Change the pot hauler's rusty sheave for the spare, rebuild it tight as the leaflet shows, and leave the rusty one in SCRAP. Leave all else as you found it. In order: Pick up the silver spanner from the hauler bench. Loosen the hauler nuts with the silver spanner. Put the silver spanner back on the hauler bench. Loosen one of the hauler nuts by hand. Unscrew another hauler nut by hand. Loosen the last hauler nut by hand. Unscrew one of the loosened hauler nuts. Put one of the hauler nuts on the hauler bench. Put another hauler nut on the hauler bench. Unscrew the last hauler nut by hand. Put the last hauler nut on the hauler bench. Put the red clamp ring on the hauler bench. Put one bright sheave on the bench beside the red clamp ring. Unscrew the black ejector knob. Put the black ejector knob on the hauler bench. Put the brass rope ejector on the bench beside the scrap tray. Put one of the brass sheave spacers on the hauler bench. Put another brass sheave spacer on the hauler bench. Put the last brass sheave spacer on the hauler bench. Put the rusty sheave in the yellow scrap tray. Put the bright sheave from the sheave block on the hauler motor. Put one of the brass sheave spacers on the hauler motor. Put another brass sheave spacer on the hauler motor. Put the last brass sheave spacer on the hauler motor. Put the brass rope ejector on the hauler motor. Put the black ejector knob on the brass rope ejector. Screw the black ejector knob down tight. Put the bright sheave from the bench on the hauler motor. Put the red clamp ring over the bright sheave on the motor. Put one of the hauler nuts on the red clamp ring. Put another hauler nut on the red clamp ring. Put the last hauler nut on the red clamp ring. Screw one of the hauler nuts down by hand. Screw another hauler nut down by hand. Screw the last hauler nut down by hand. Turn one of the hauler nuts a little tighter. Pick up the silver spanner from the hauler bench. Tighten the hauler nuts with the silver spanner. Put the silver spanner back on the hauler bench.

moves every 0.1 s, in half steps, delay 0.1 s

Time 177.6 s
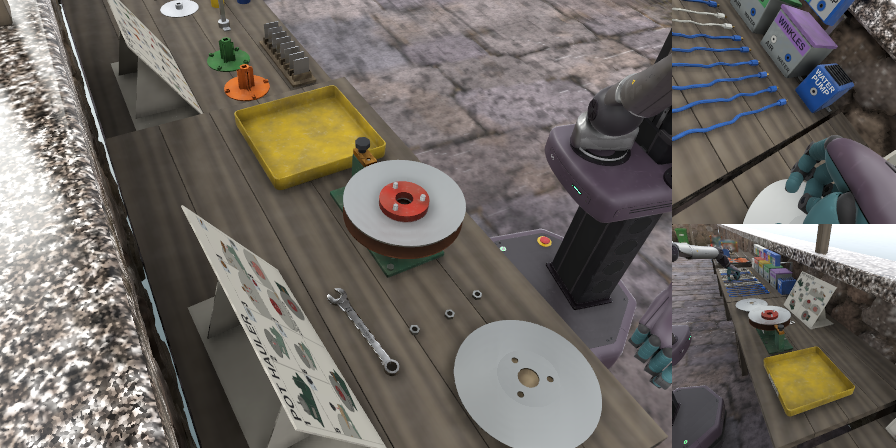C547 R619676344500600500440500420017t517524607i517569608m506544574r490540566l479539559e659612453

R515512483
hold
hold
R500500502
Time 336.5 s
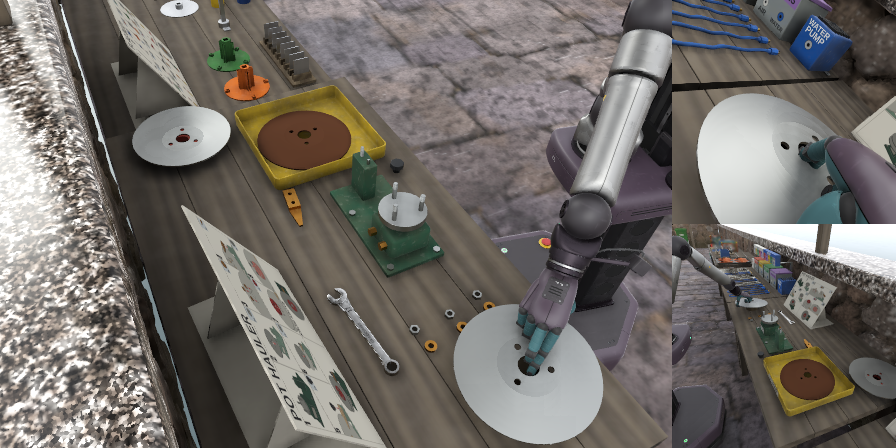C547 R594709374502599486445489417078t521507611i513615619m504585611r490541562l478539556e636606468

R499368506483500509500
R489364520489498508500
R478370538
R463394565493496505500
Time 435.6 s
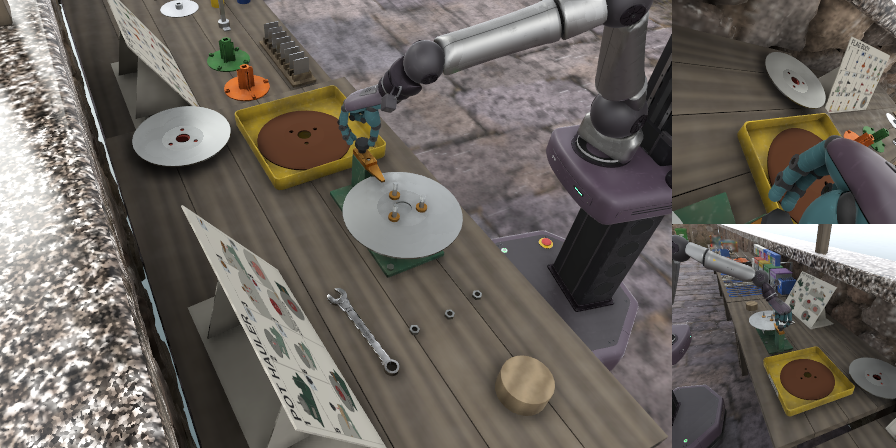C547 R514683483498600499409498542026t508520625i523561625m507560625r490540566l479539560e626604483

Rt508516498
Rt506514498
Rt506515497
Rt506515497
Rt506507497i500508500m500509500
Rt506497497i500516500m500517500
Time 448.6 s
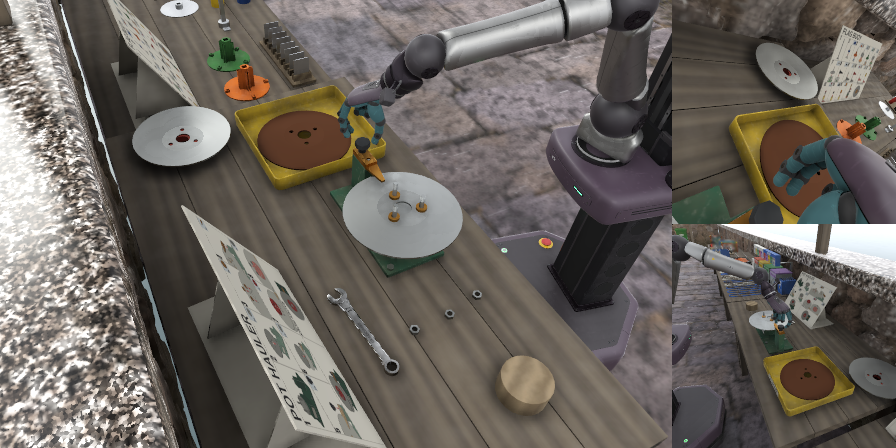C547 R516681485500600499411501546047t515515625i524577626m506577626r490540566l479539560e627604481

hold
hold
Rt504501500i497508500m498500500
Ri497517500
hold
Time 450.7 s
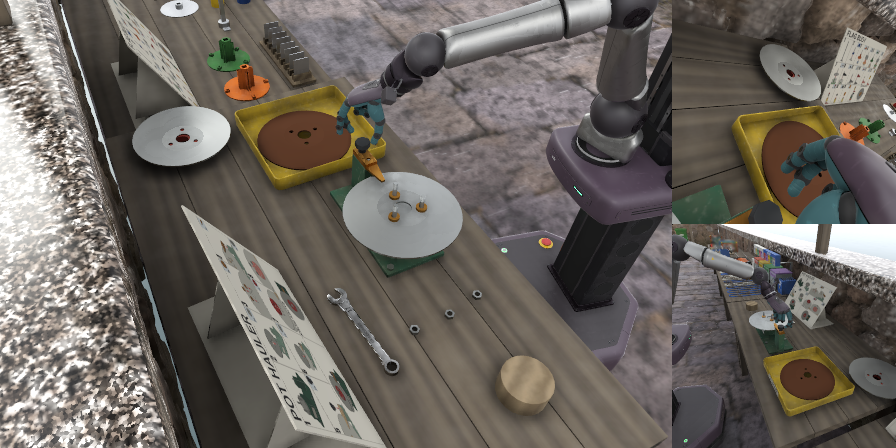C547 R516681485500600499410501544055t519516625i521596626m504577626r490540566l479539560e627604481

R503516493502484502500
R501520496
R502524500
hold
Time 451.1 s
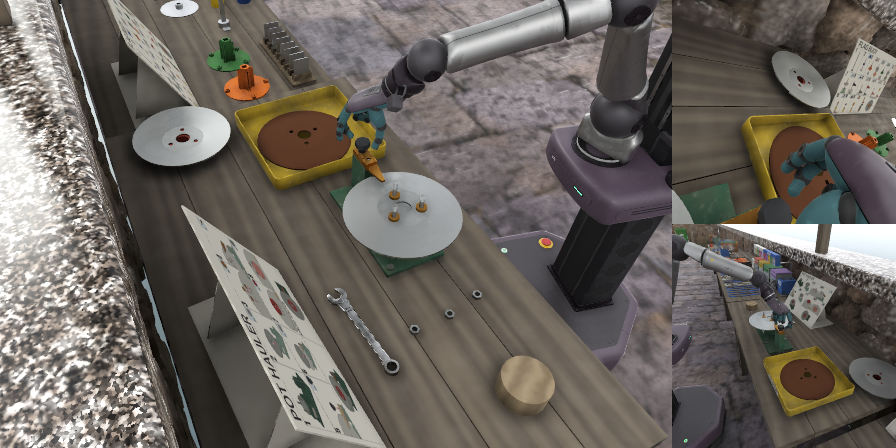C547 R516684484500600500407500537055t519516625i521596626m504577626r490540566l479539560e627603482

hold
hold
hold
R502500502t500504500m500493500
Rt500519500m499490503
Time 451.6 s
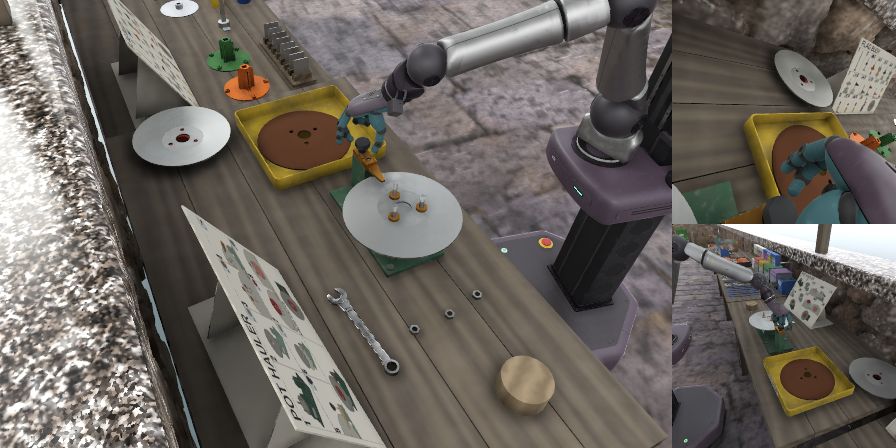C547 R516686484500600500407500537055t519516625i521596626m504577626r490540566l479539560e627604482

Rt502536494m500480493
Rt503535492m500480492
Rt504542482m501480491
Rt502543480m501481491
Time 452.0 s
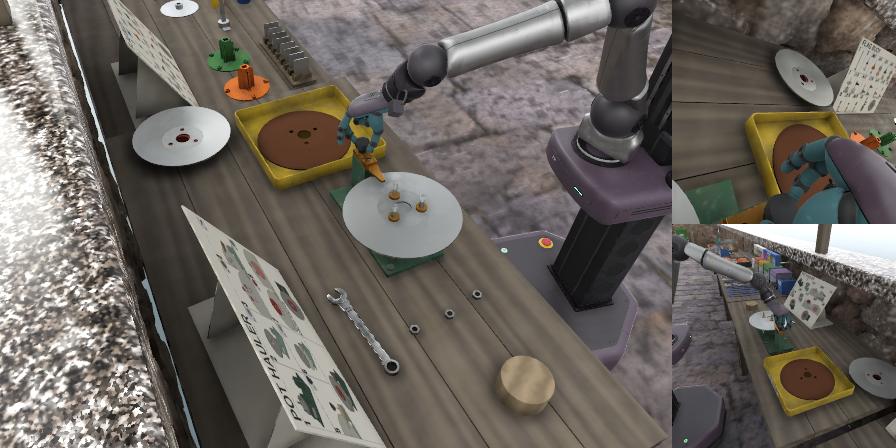C547 R517686484500600500407500536038t520530626i521596626m503569626r490540566l479539560e627604482

Rt501543480m502480491
Rt499543479
hold
Rt500542479
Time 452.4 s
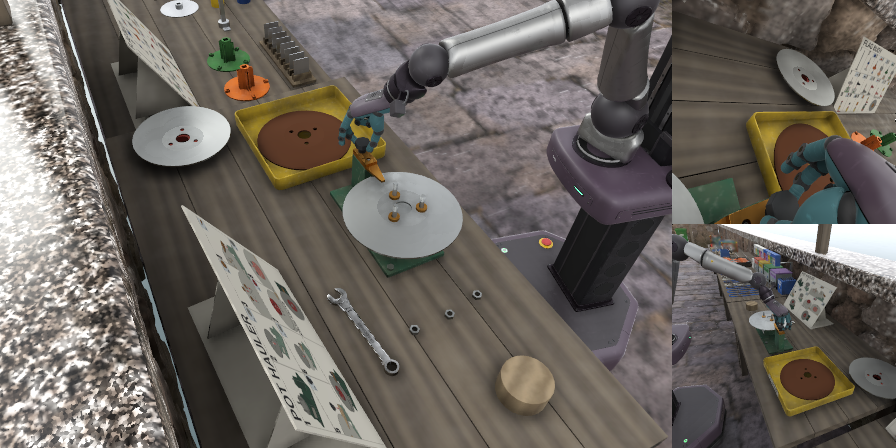C547 R518686483500600500407500536036t519533625i521596626m503572626r490540566l479539560e627604482

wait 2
R493498505500508502500
R491498506500518502500
R491498508500526502500
R491498508500530502500
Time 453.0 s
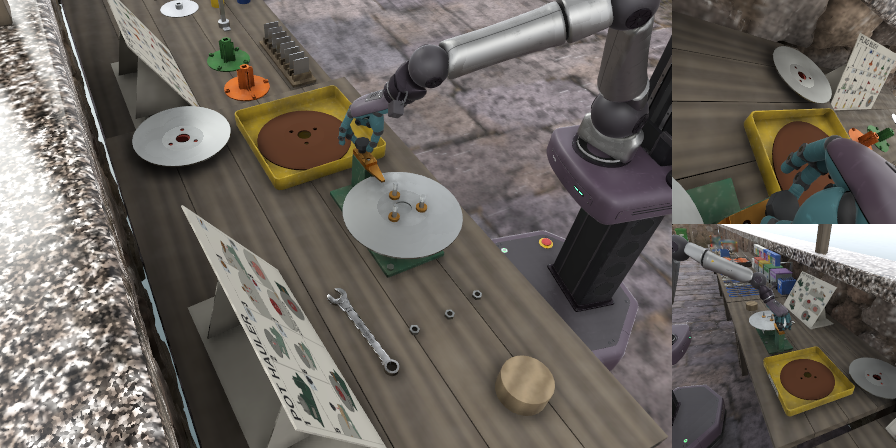C547 R518686483500600500408500540036t518533626i521596626m504572626r490540566l479539560e627604481

R491498508500530502500
R492498510500530502500
R492498510500532500500
R494498511500530500500
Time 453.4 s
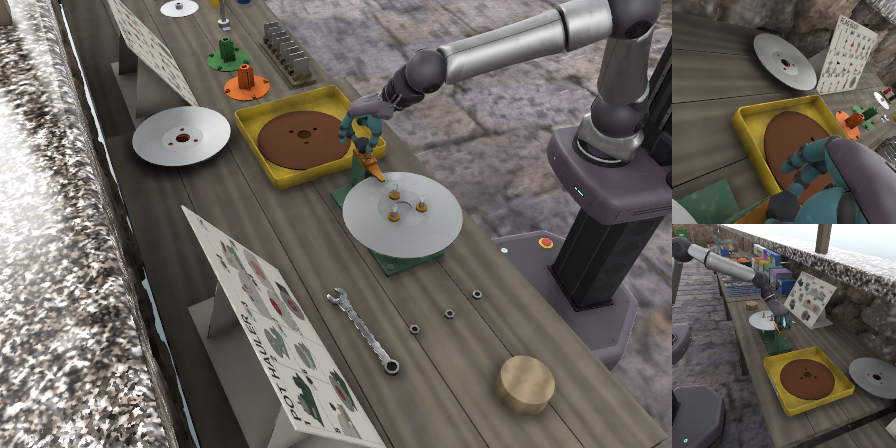C547 R517686483500600500415500553037t515533626i521596626m504573626r490540566l479539560e626606476

R494498511500524500500
hold
hold
hold
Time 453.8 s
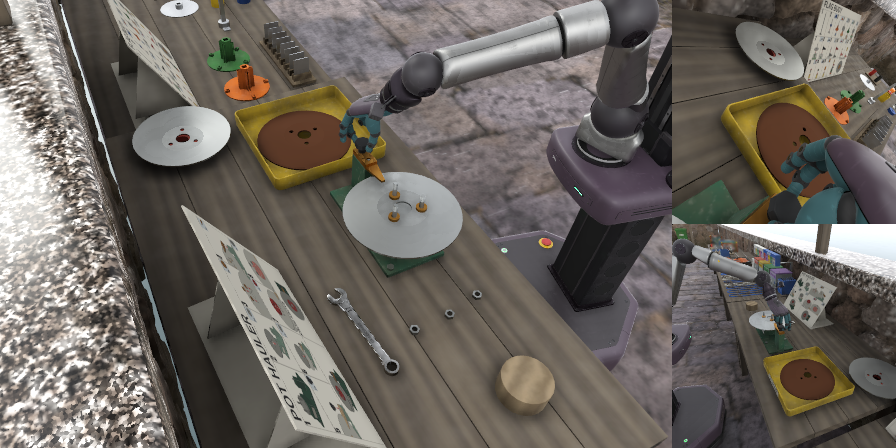C547 R517686483500600499422501562037t512532626i521596626m505573627r490540566l479539560e625608473

hold
R496498513502510502500
R496498513502518502500
R496498513502524502500
R496498515500528502500
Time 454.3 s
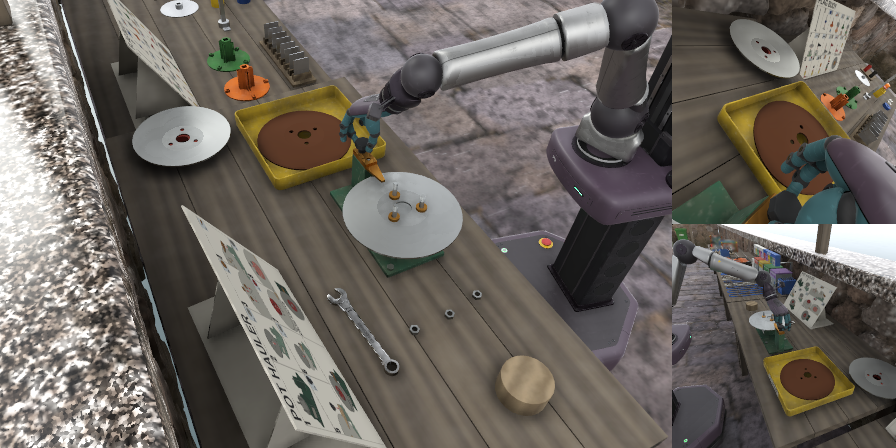C547 R517686482500600500425500566037t512532625i521596626m505574627r490540566l479539560e625609472

R496498515500528500500
R496498515500528500500
hold
R496498513502514500500
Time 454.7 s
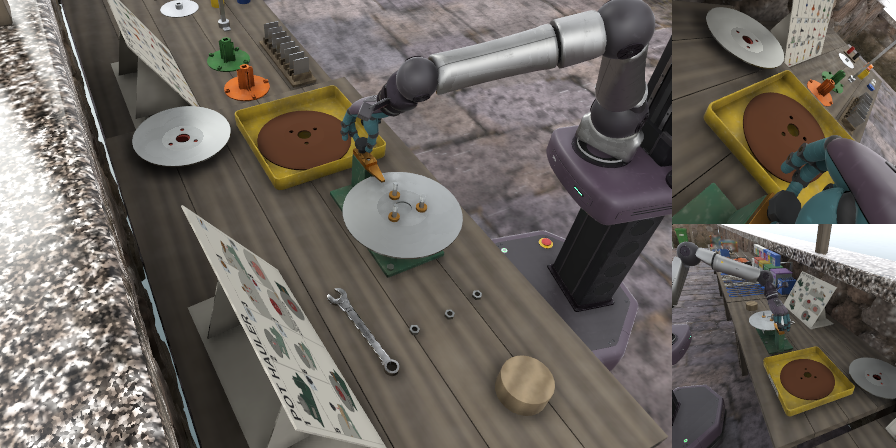C547 R517686483500600499434500575037t510532625i521596626m505574627r490540566l479539560e623611469

hold
hold
R498498514
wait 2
R500498514
R504498513
R508498513
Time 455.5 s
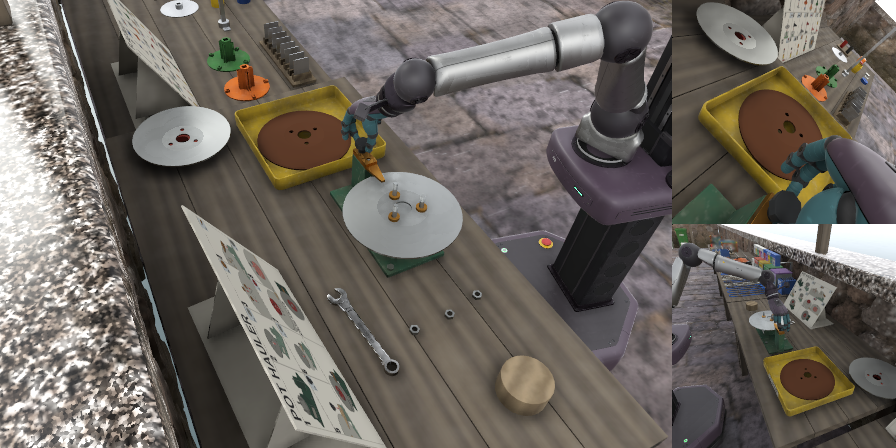C547 R517686483500600500437500577037t509533625i521596626m505574627r490540566l479539560e622612468

R512498512
R514500510
R514500510
hold
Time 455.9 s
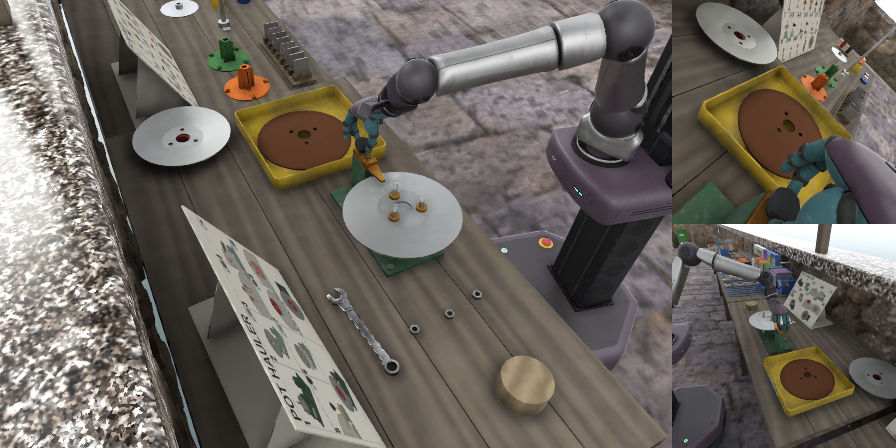C547 R518686483500600500437500577036t512535625i521596626m506576627r490540566l479539560e623611468

hold
hold
Rt507518493m500494499
Rt517478499m500505500
R501498508t519473498m500507500
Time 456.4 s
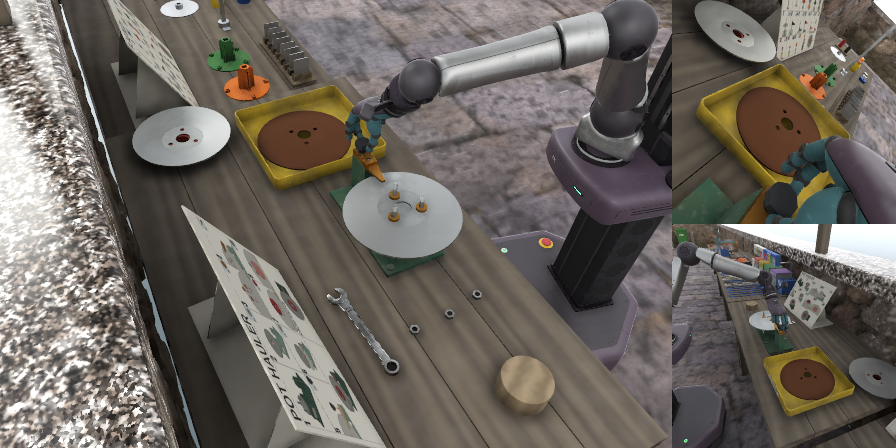C547 R519686483500600500437500578035t517537625i521596626m504576627r490540566l479539560e624611468

Rt518471497m500509500
Rt504483497m500502499
Rt494495500m500498499
Rt490502502
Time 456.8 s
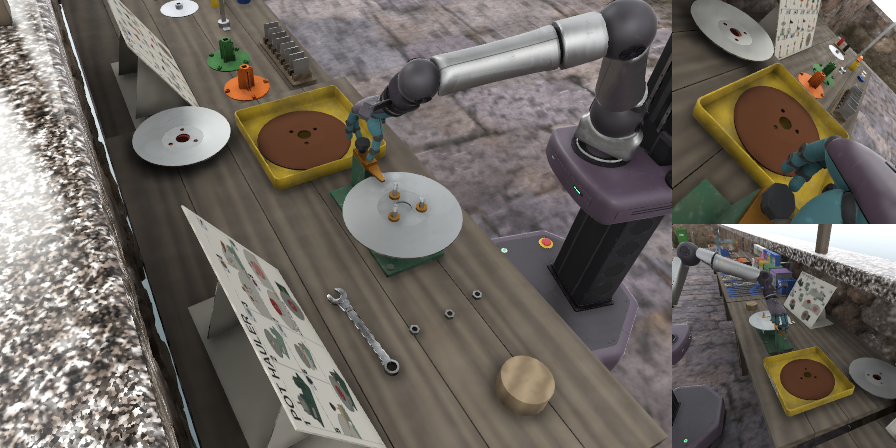C547 R519686484500600500437500578066t536508622i521596626m504583627r490540566l479539560e624611468

Rt493504502
Rt496504501
hold
hold
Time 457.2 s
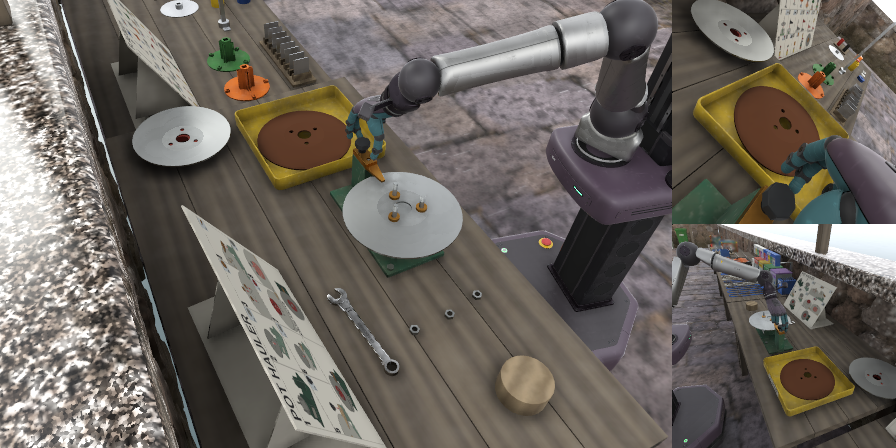C547 R519686483500600500437500578062t526511624i521596626m504581626r490540566l479539560e624611468

R501498504498494500500
R500498502498486500500
R499498504498474500500
R499498504500466500500
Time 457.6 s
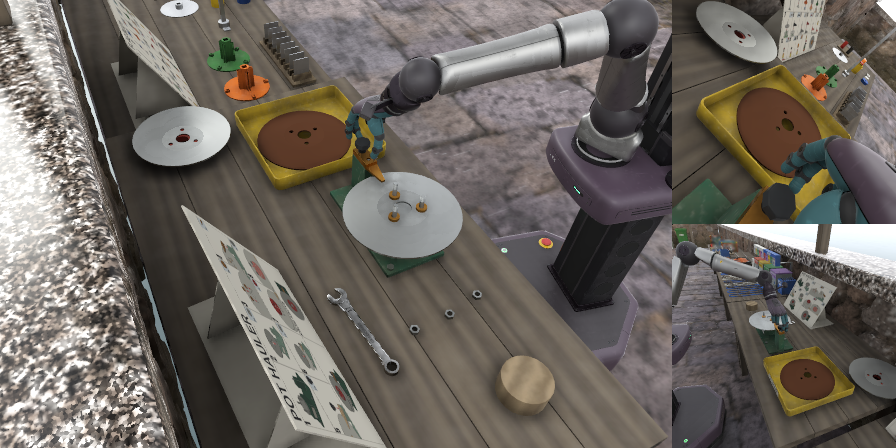C547 R519686483500600500435500576062t525512624i521596626m504581626r490540566l479539560e625610469

R497500505500458500500
R496498503498454500500
R497498505498452500500
R496498503498452500500
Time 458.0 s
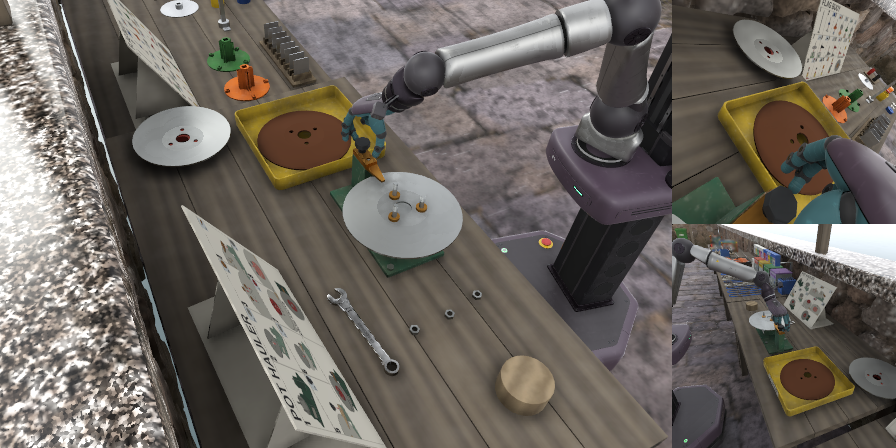C547 R518686484501600500420501560062t525512624i521596626m504581626r490540566l479539560e626607474

R496498503498452500500
R496498503498452500500
R496496503498454502500
R497496505498458502500
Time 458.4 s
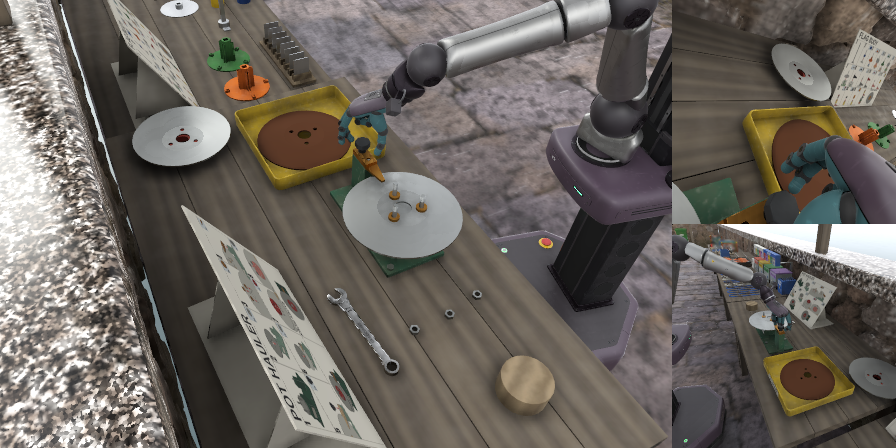C547 R517686484501600499407501537062t525512624i521596626m504581626r490540566l479539560e627604481

R499498504500466502500
R498498502500476500500
R500498502500486500500
hold
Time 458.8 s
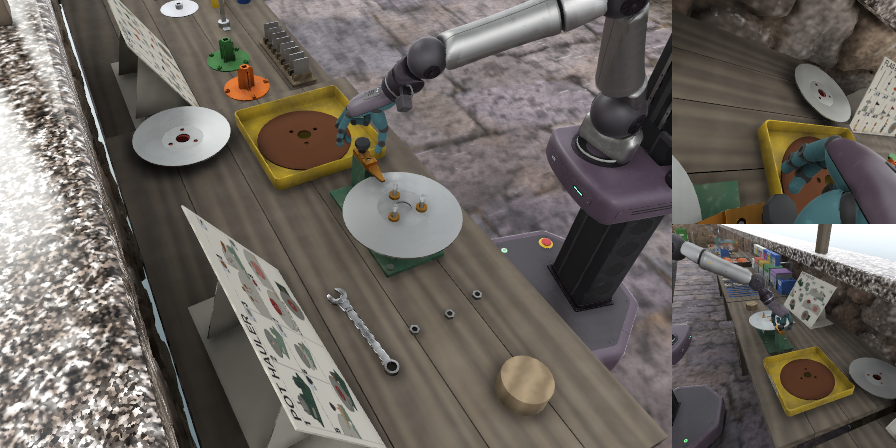C547 R517686484501600499402501520062t525512624i521596626m504581626r490540566l479539560e627602488

hold
hold
hold
Rt500515500m500485499
Rt499529499m499485499
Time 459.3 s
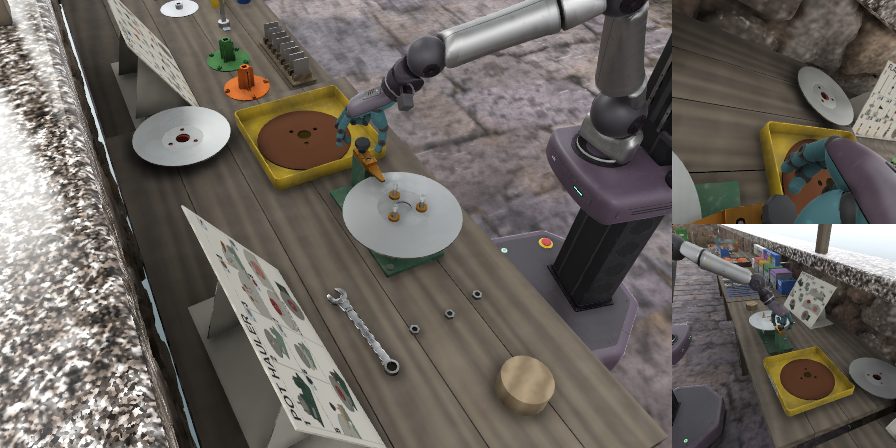C547 R517686484501600499402501518057t525515624i521596626m504577626r490540566l479539560e627602489

Rt501540491m500480493
Rt502539486m500481491
Rt502543479m501481491
Rt499543477m501481491
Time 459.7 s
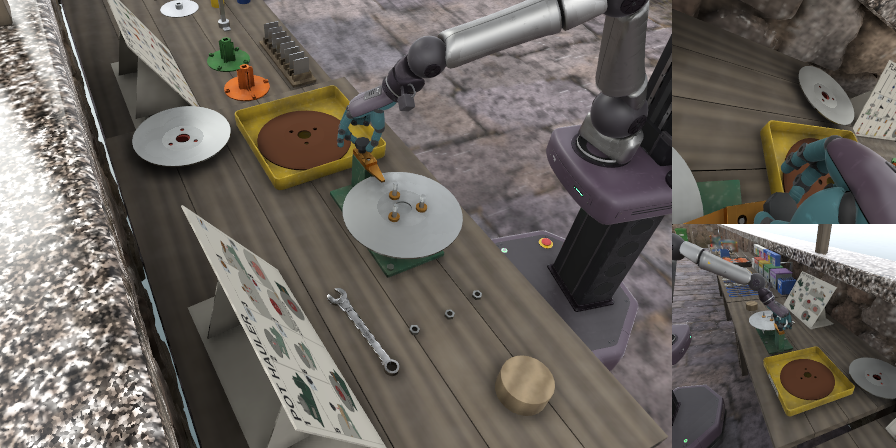C547 R517686484501600499402501518030t529537623i521596626m503568624r490540566l479539560e627602489

R499498504t492540472
Rt497521481
Rt501499502m502486492
Rt503488512m502485491
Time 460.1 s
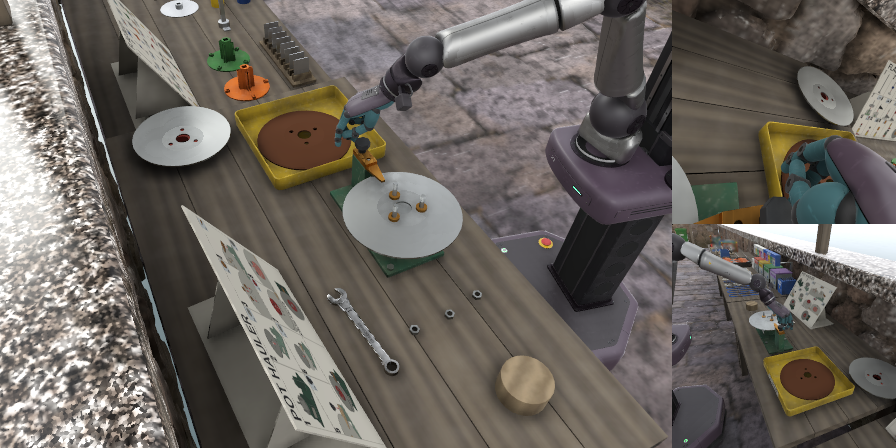C547 R516686485501600499402501518000t524581596i521597626m503562622r490540566l479539560e627602489

Rt502485513m501484491
hold
hold
hold
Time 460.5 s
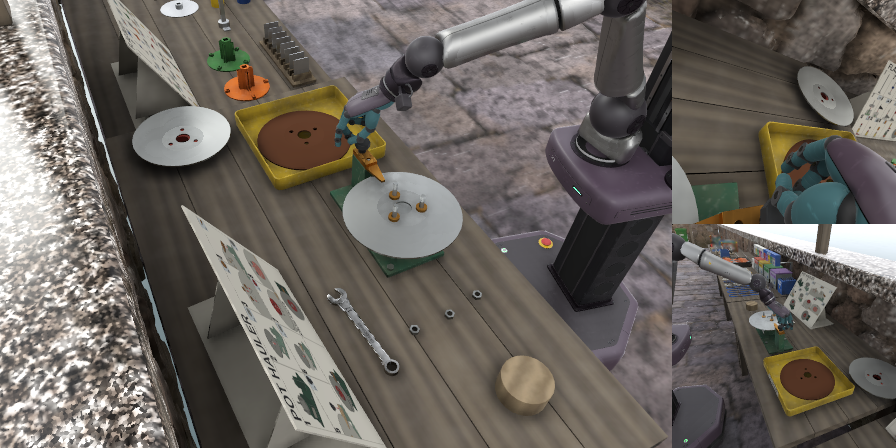C547 R516686485500600499402501518000t527566610i521596626m502561622r490540566l479539560e627602489

R508488499500494500500t500499501
R508480499500488500500
R508474499498484500500
R506468499498484500500
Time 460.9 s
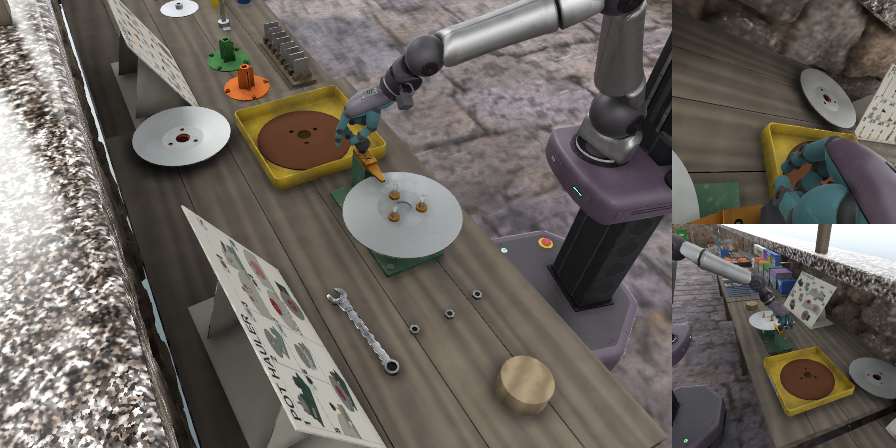C547 R516685485501600499401501513000t527565611i521596626m502563623r490540566l479539560e627601490

R504468497498488502500
hold
hold
hold
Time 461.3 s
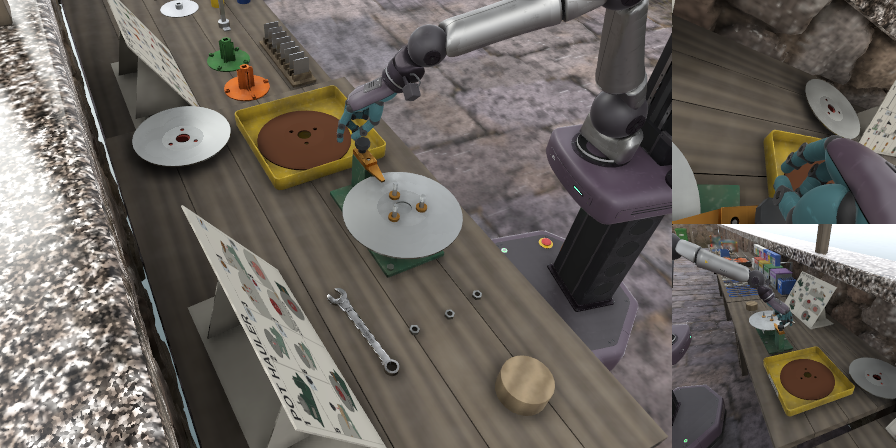C547 R517681484500600498400501508000t527565611i521596626m504547614r490540566l479539560e628600492

hold
hold
Rt494489508i500494500m500497503
Rt491469514i500488500m500518510
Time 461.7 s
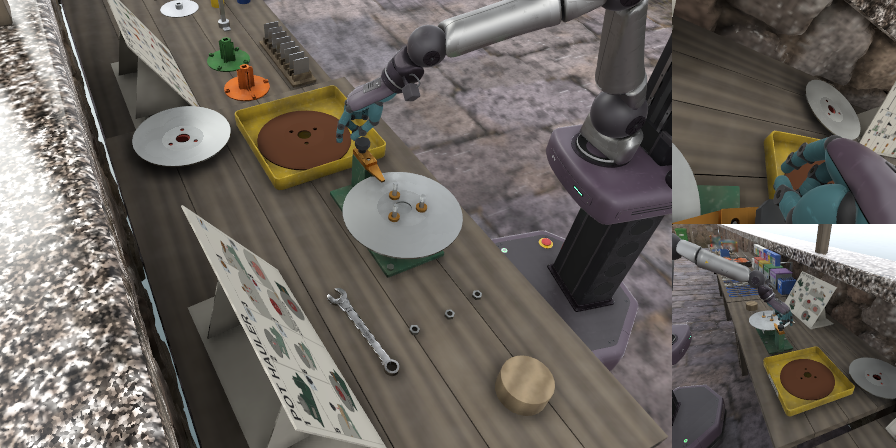C547 R517682484500600498400501508000t527565611i521596626m504546613r490540566l479539560e628601492

Rt494464512i500488500m500518509
Rt497467506i500490499m501516506
Rt499476501m500516503
Rm500516502
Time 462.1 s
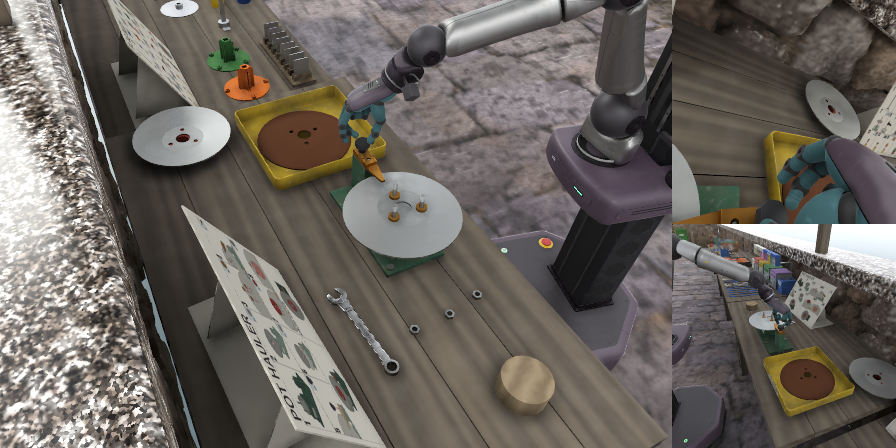C547 R517682484500600498400501508031t519526625i521581625m505564623r490540566l479539560e628601492

Rm500514501
Rt500497500
hold
hold
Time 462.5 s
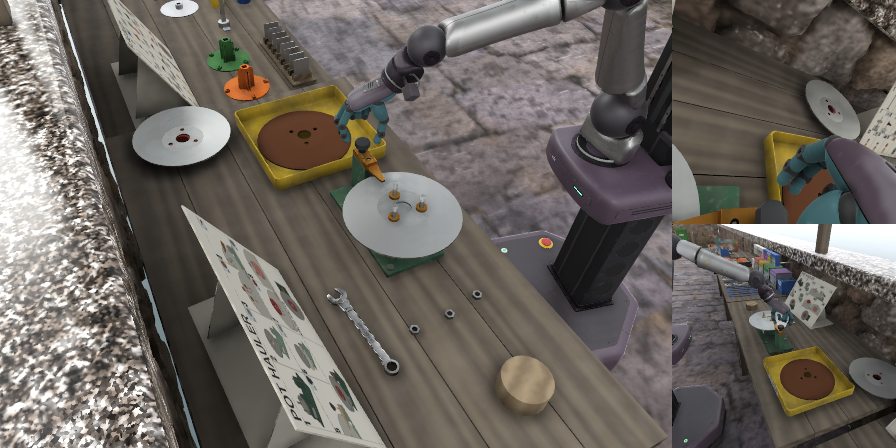C547 R517682484500600498400501508050t519515624i521580625m504580625r490540566l479539560e628601492

hold
R502508502502500500500
R502516502504500499500
R502524502
R502524502
hold
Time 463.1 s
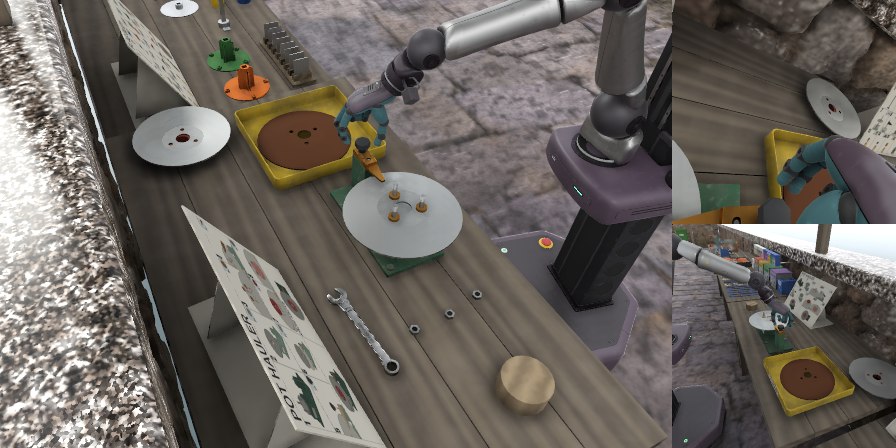C547 R517684484501600500400501508050t519515624i521580625m504580625r490540566l479539560e627601492

hold
hold
hold
hold
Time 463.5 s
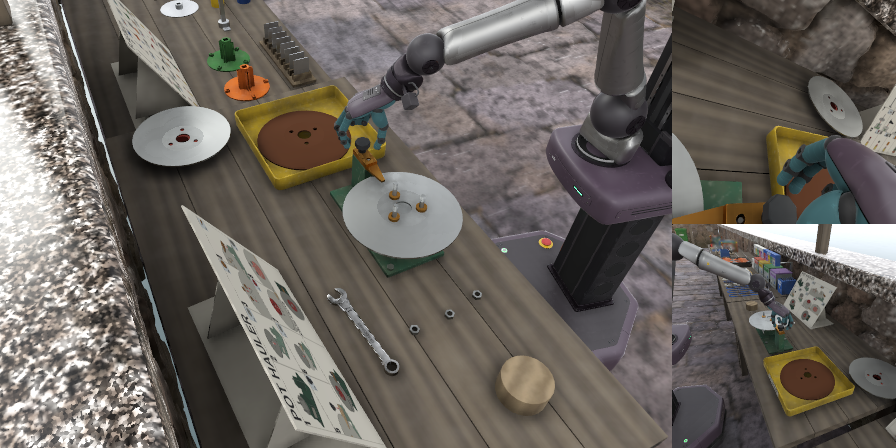C547 R517686484501600500400501508050t519515624i521580625m504580625r490540566l479539560e627601491

Rt500516501i500488501m499487501
Rt501531497i501486500m499485499
Rt502535493i501479495m500480493
R500498502500500502500t503540486i500480494m501481492
Rt503544480i499480493m501481491
